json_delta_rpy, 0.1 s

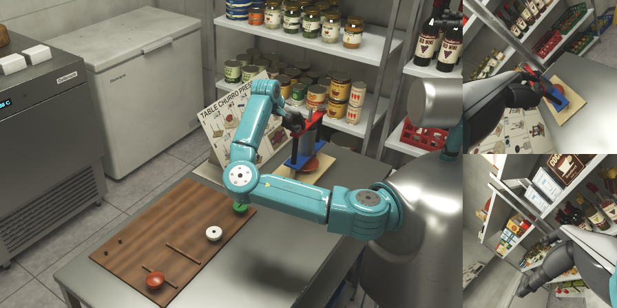R 499 -317 547, 86 50 3, 50 -86 -2, 96, tips 15 -12 123, 21 106 124, 4 106 125. L 532 192 233, 1 0 -100, -41 91 0, 0, tips 33 -78 95, 32 -116 118, 6 -41 64. Base. Camera -438 817 991, 74 -33 -59, -41 -91 0

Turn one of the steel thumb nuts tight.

{"left": {"position": {"x": -1.1, "y": 2.6, "z": 0.1}, "index": {"index_x": -1.1, "index_y": 1.1, "index_z": 0.9}}}
